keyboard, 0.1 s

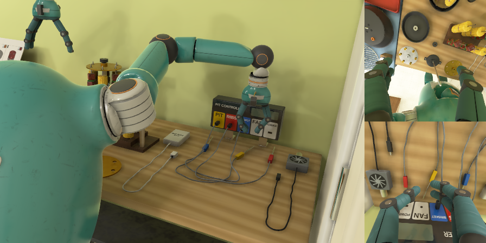R 252 400 1041, 1 100 4, -97 0 26, 19, tips 0 -19 146, 12 18 146, -12 18 146. L -433 191 1152, 0 100 0, 98 0 -18, 126, tips 0 75 145, 12 -74 147, -12 -74 147. Base. Camera 1319, 2 35 94, 100 -6 0

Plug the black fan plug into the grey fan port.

R> d13 f4 s17 x1
